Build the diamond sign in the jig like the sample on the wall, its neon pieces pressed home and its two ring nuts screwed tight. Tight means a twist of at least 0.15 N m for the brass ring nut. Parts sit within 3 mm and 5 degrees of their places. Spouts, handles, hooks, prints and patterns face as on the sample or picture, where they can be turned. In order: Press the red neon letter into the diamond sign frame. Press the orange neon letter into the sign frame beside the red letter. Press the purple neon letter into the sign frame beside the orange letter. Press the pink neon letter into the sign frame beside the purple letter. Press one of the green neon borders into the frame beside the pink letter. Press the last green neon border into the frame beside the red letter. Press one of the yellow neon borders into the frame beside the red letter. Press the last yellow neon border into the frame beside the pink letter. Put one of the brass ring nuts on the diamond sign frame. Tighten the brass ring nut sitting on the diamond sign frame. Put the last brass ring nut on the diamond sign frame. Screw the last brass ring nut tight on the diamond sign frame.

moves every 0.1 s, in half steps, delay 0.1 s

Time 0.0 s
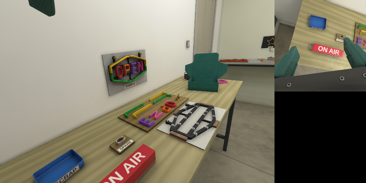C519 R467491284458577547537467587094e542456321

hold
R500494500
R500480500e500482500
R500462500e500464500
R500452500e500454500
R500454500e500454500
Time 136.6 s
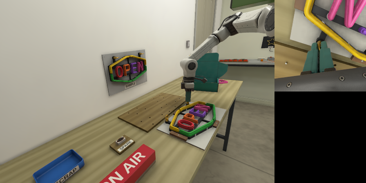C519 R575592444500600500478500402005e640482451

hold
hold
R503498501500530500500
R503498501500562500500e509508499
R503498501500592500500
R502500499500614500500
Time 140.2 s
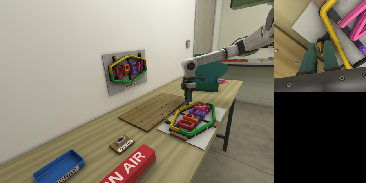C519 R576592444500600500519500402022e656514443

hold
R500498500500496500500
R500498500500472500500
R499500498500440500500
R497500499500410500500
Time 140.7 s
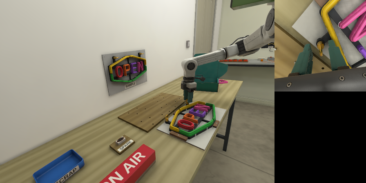C519 R576592444500600500527500404035e656513444

R497500499500390500500
R498498501500380500500
R499498498500378500500
R497498499500378500500
R496500498500378500500
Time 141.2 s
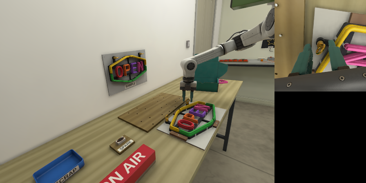C519 R575592444500600500594500467035e652505447

R499500498500378500500
R501500497500378500500
R499498498500376500500e492478506
R499498498500376500500
R502498499500378500500
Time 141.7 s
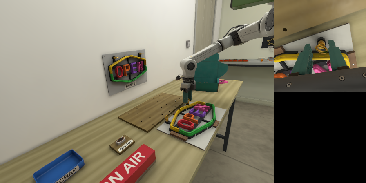C519 R574592444500600500571500570035e648497449

R501500497500378500500
R501500497498378501500
R502500499499378498500
R503498501500378500500
R502498499500378500500
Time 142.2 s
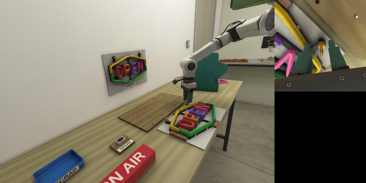C519 R575592443500600500468500595035e645491451

R502500499500378500500e494490502
R500500500500376500500
R502500499500376500500
R503498501500378500500
R501498502499378498500
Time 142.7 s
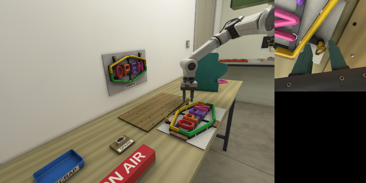C519 R575592443500600500401500513035e643487451

R501500502499378498500
R500500500500378500500
R501498502500382500465
R501498502500398500500
R500500500500420500500
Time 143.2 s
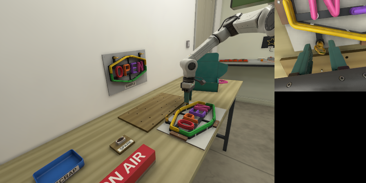C519 R575592444500600500443500418035e640483452

R500500500500454500500
hold
R500500500500498500500
hold
hold
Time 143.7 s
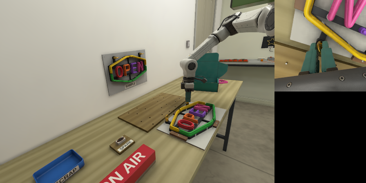C519 R575592444500600500477500403011e640482452

hold
hold
R499500498500530500500
R499500498500562500500e504510499
R499500498500590500500
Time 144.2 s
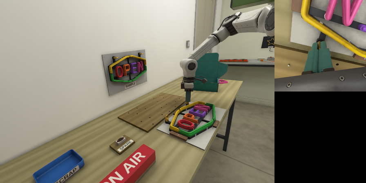C519 R575592444500600500464500407004e640482452

R499500498500610500500
R499500498500620500500
R497500499500622500500
R497500499500624500500e513520498
R498500501500624500500
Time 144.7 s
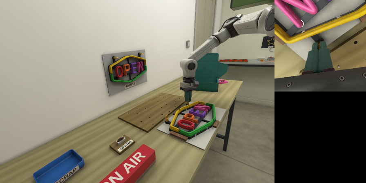C519 R575592443500600500404500471004e641485451

R498500501500622500500
R498500501500622500500
R498500501500622500500
R498500501500624500500
R501500502500624500500
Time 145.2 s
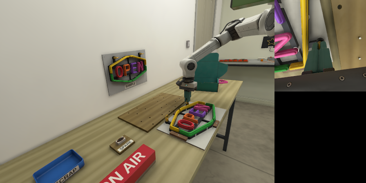C519 R574592444500600500431500573004e644490451

R501500502500622500500
R501500502502622499500e514524495
R501500502500622500500
R501500502500624500500
R501500502500624500500
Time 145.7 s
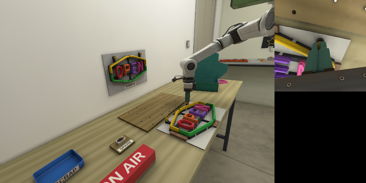C519 R575592444500600500545500589004e648495450

R500500500500622500500
R502500499500622500500
R502500499500622500500
R502500499500622500500
R502500499500622500500
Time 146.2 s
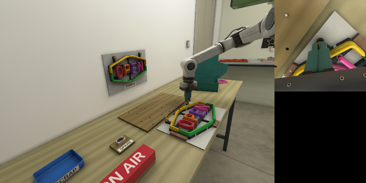C519 R575592444500600500600500499004e651501448

R502500499500624500500
R501500497500624500500
R501500497500618500500
R499500498500602500500
R499500498500580500531
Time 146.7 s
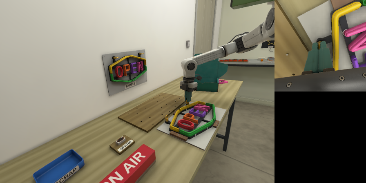C519 R575592444500600500546500411004e654509445

R499500498500546500500
hold
hold
hold
hold
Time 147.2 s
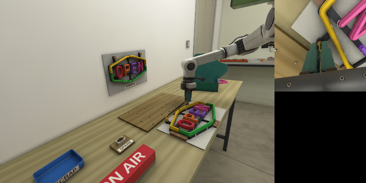C519 R575592444500600500519500402014e655512444

hold
hold
R500498500500496500500
R500498500500472500500
R500500500500440500500
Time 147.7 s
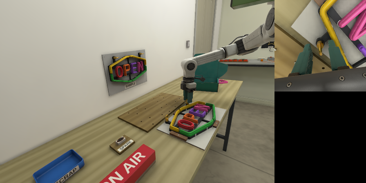C519 R575592444500600500522500402035e655512444

R500500500500410500500
R498498501500390500500e492474510
R498498501500380500500
R498498501500378500500
R498500501500378500500
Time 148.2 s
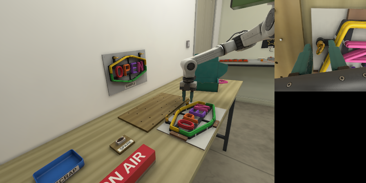C519 R575592444500600500590500457035e653506447

R498500501500378500500
R498498501500378500500
R497498499500378500500
R499500498500376500500
R500500500500376500500
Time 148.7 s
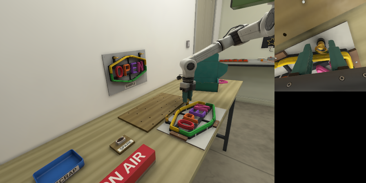C519 R574592444500600500579500562035e649498449

R499500498500378500500e491484504
R499498498500378500500
R501498497499378498500
R502500499499378498500
R500500500500378500500
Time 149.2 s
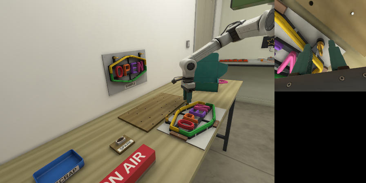C519 R574592444500600500479500598035e645492451

R502500499498378501500
R501498497500378500500
R502498499500378500500
R502500499500376500500
R502500499500376500500
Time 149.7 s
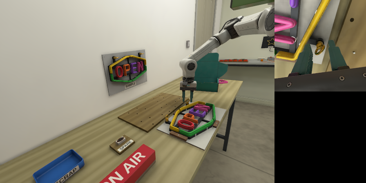C519 R575592444500600500403500525035e642487451

R502500499500378500500e496492501
R503500501499378498500
R501498502499378498500
R500498500500380500465
R500500500500398500500
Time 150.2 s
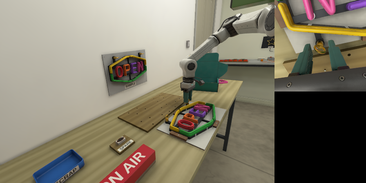C519 R575592444500600500435500424035e640484452

R501500502500422500500
R500500500500454500500
hold
hold
R500498500
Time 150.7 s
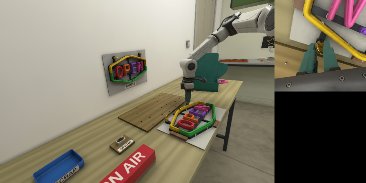C519 R575592444500600500478500403013e639483452

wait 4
R500498500
hold
R500496500
hold
hold
R500498500500528500500
R500498500500562500500
R500496500500592500500
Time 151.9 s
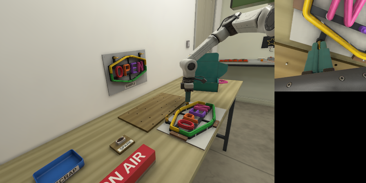C519 R575592444500600500470500404004e639483452

R500496500500610500500e513514498
R500498500500620500500
R500498500500622500500
R499498498500622500500
R499498498500622500500
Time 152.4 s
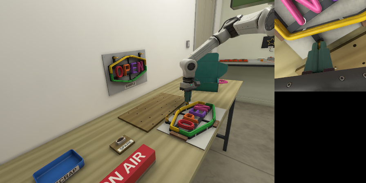C519 R575592444500600500404500471004e642486451

R499498498500624500500
R500496500500624500500
R500496500500622500500
R500498500500622500500e512518497
R500498500500622500500
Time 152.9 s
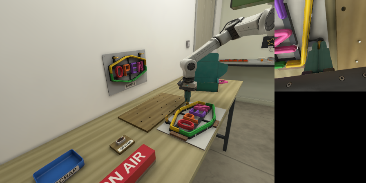C519 R575592444500600500431500573004e644489451

R500496500500624500500
R499498498500624500500
R499498498500622500500e511524495
R500498500500622500500
R502498499500622500500
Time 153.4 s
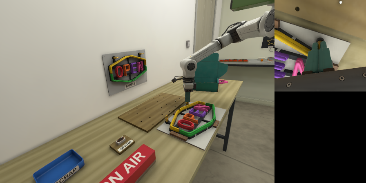C519 R574592444500600500535500594004e647494450

R500498500500624500500
R500498500500624500500
R500498500500622500500
R500498500500622500500
R500498500500622500500
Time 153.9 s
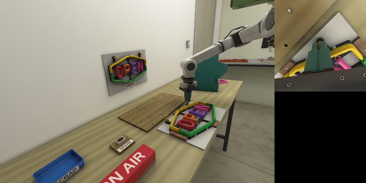C519 R575592444500600500598500521004e650501448

R500498500500622500500
R502498499500622500500e515538487
R500498500500620500500
R500498500500604500500
R500498500500580500531
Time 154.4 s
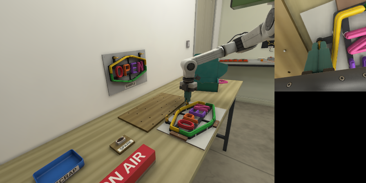C519 R575593444500600500554500416004e654510445

R500498500500544500500
R500498500500516500500
hold
hold
hold
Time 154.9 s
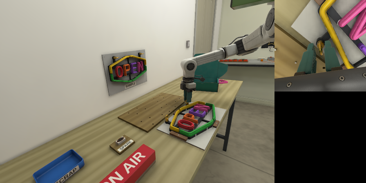C519 R575592444500600500519500402026e655513444

R502498499500496500500
R502498499500474500500
R500500500500446500500
R499500498500414500500
R500498500500390500500
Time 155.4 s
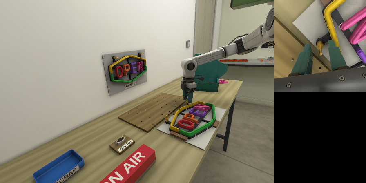C519 R575592444500600500537500407035e654511445

R500498500500380500500
R500498500500378500500
R500500500500378500500
R500498500500378500500
R500500500500378500500
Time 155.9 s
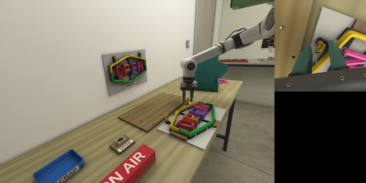C519 R575592444500600500599500486035e651502448

R500498500500378500500
R500500500500378500500e489480505
R500498500500376500500
R501500497499376498500
R499498498500382500465
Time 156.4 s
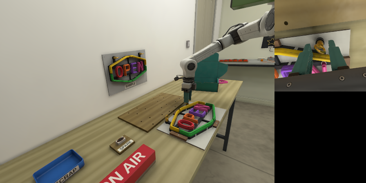C519 R575592444500600500565500576035e648495450

R500500500500402500500
R501500502500426500500
R500498500500458500500
hold
hold
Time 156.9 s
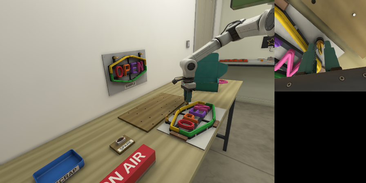C519 R575592444500600500482500598016e645491451

R500500500
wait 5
R500502500
hold
hold
R500502500500528500505
R500502500500558500500
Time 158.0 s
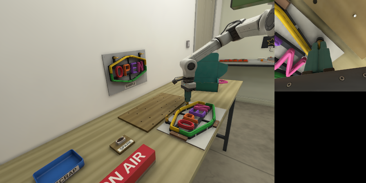C519 R575592444500600500481500598004e645491451

R500502500500588500500e512520497
R501502502500610500500
R501502502500622500500
R499502503500624500500
R499502503500624500500
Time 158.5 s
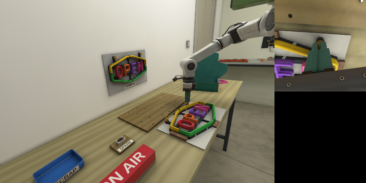C519 R575592444500600500557500582005e648495450

R502502503500624500500
R502502503500624500500e518534490
R502502503500620500500
R502502503500602500500
R502502503500582500500
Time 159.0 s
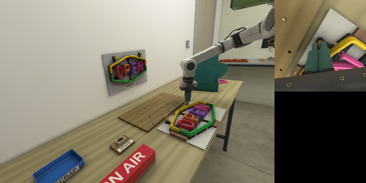C519 R575592444500600500599500486005e651502448

R502502503500572500500
R502502503500568500500
R502502503500556500500
R504502502502542499500
R504502502502532499500
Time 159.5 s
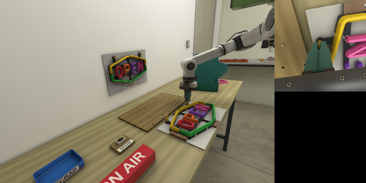C519 R575592444500600500572500431005e653507446

R502502503500528500505
R502502503500518500505
R501502504500512500505
hold
hold
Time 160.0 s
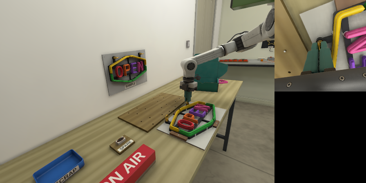C519 R575592444500600499561499421007e653508446

R499502503503506501505
hold
hold
R501502504500506500518
hold
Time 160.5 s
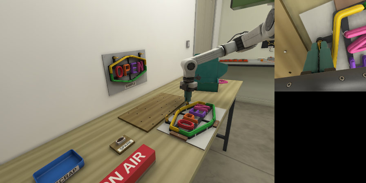C519 R575592444500600500560500420007e654508446

hold
hold
R500496500502500499500
R500486500
R500472500
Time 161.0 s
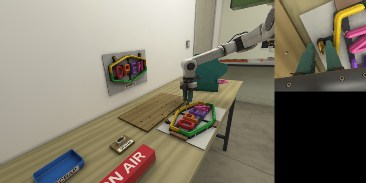C519 R575592444500600500559500419025e654508446

R502456499
R502448499500500500540
R503458501501494502540
R506472501503484505540
R518460505512464511540
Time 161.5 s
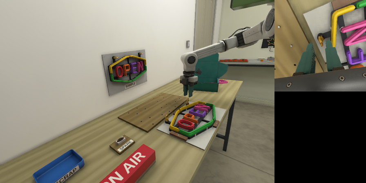C519 R575582444500600501560501420025e655502447

R530438509522440514540
R542418512532420515540
R546410515541408513533
R549420512548402511500
R549440512552404506500
